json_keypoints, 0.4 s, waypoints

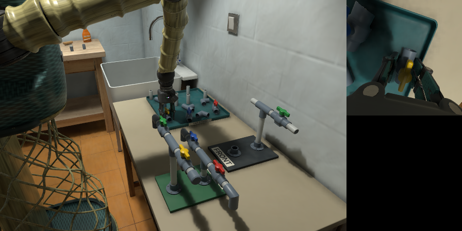R 633 52 27, 0 0 -100, -100 1 0, 39. Base. Camera 278 -1031 653, 30 82 -48, 94 -35 -2
{"arm": {"points": [633.6, 52.0, 147.2, 662.7, 52.0, 27.1, 603.8, 52.5, 27.3]}, "base": [0.0, 0.0, 0.000]}

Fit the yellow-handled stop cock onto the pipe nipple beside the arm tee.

{"arm": {"points": [633.3, 52.3, 147.4, 643.0, 52.6, 27.4, 623.0, 52.7, 27.5]}}
